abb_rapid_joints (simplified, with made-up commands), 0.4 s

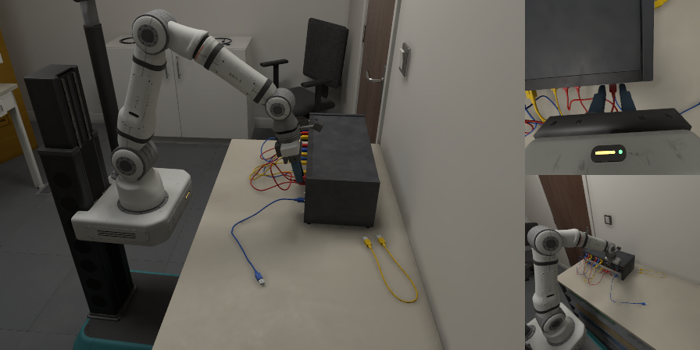R joints 4 13 111 2 41 -7, 574 -29 130, 26 1 -97, 3 -100 0, 24. Torso joints 370. Base. Camera 629 -1067 745, -13 85 -51, 99 15 -1
MoveAbsJ [3.9,13.3,110.6,2.2,41.2,-7.0], v10, fine, tool0;
g_MoveTo 24.4;
Set_torso [370.0];
Set_base [0.0,0.0,0.0];

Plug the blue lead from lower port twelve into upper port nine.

MoveAbsJ [8.0,9.0,112.3,0.5,41.5,-1.1], v150, fine, tool0;
g_MoveTo 30.4;
Set_base [-0.1,0.0,0.0];
